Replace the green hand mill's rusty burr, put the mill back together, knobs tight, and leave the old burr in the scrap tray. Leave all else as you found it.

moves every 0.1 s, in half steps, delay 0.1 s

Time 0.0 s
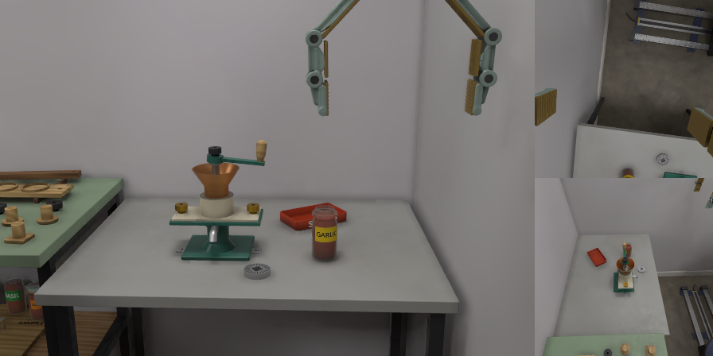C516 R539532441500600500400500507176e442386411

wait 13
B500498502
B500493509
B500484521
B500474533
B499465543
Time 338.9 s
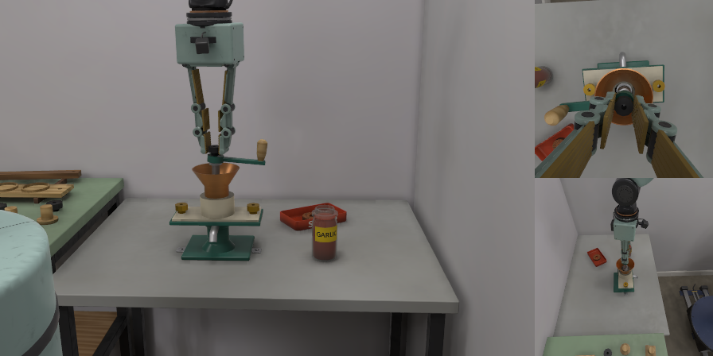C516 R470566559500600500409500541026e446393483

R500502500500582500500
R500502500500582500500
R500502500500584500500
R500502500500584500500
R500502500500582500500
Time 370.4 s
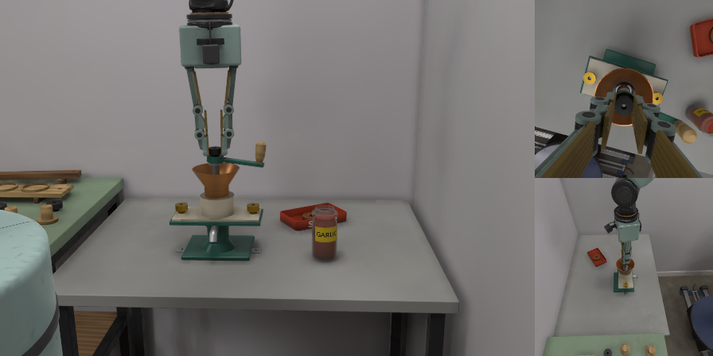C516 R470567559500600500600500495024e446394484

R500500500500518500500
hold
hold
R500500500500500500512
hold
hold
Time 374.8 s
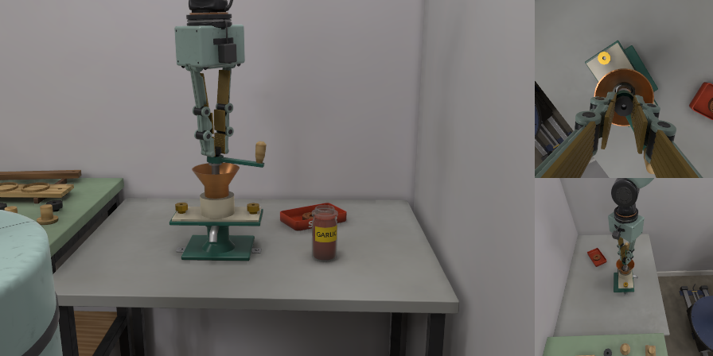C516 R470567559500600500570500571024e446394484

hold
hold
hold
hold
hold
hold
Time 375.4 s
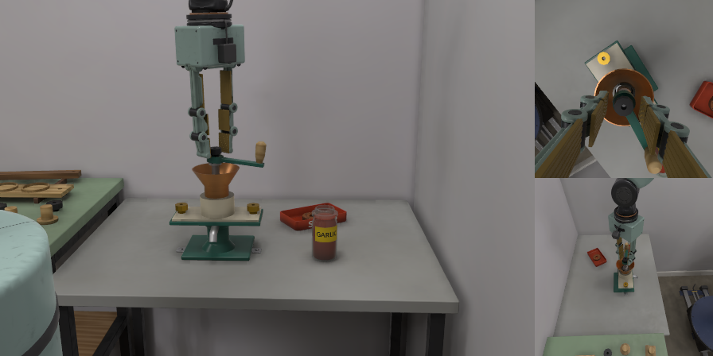C516 R470567559500600500571500570048e446394484

R500490500
R500474500
R500448500
R500428500500500500540
R500410500500500500540
R500406500500500500540
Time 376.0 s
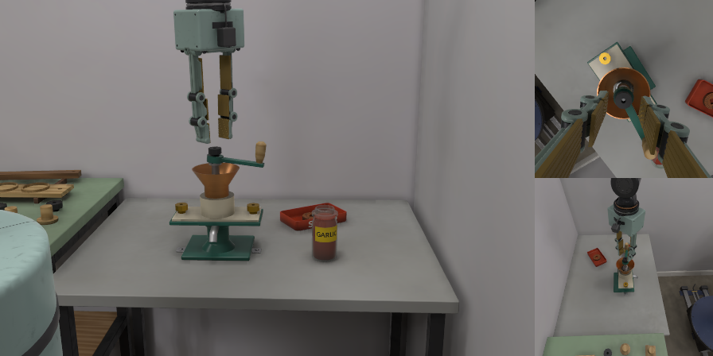C516 R470554559501600500571499570048e443386477

R500408500498500501540
R500418500498500501540
R501442502498500501540
R500464500498500501531
R501486502
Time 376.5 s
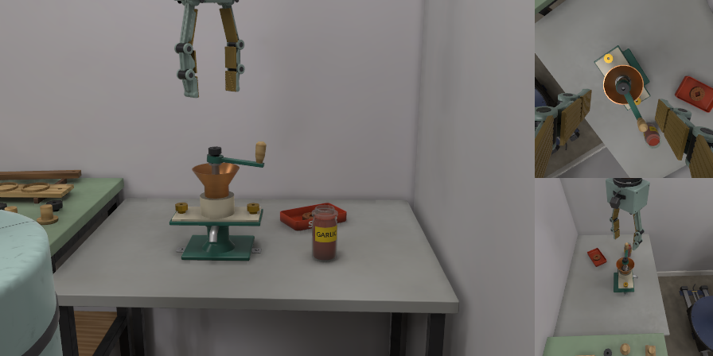C516 R470533558500600501571499570111e441378468

R500496500
hold
hold
hold
hold
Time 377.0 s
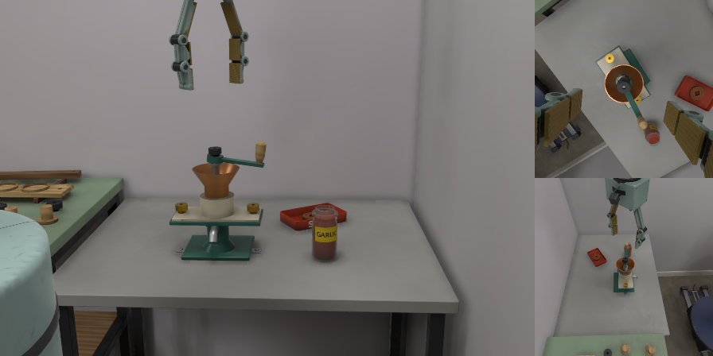C516 R470532558500600500571500570120e441378468

hold
hold
hold
hold
hold
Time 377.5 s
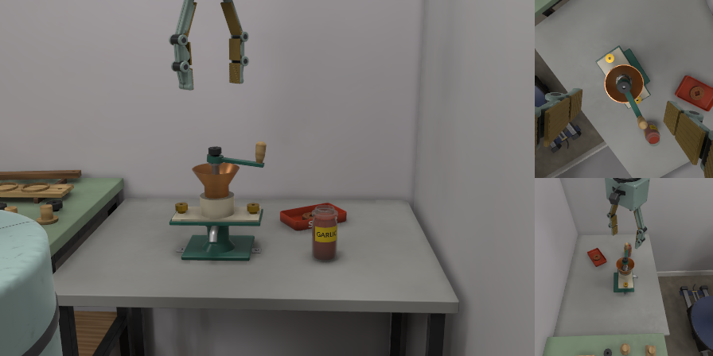C516 R470532558500600500571500570120e441378468

hold
hold
hold
hold
hold
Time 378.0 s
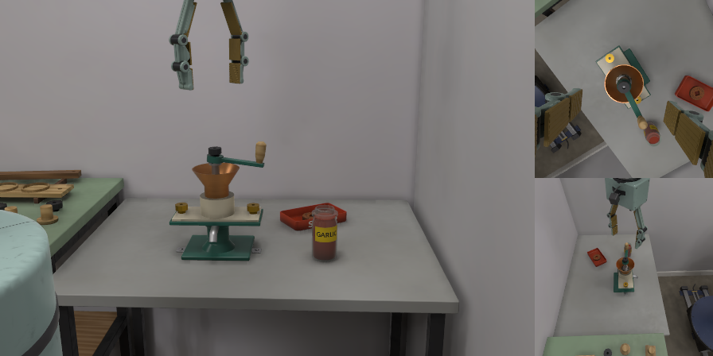C516 R470532558500600500571500570120e441378468

done
